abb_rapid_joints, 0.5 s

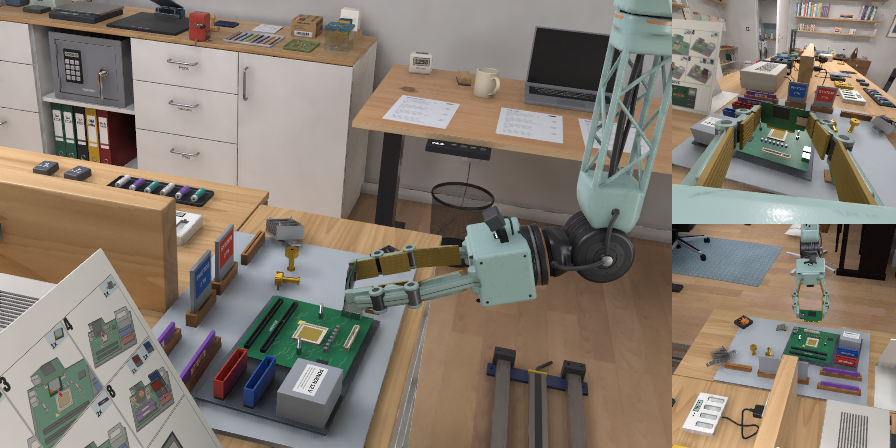R joints 82 58 126 89 73 0, 432 -525 123, 94 17 -29, 16 -98 -6, 84. Torso joints 156. Base. Camera 290 388 682, 18 -87 -45, -97 -24 7
MoveAbsJ [81.9,57.7,125.8,88.7,73.2,-0.3], vmax, fine, tool0;
g_MoveTo 84.0;
Set_torso [155.7];
Set_base [0.0,0.0,0.0];

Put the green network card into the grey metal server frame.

MoveAbsJ [82.6,62.1,129.6,97.0,73.2,-11.2], vmax, fine, tool0;
g_MoveTo 74.3;
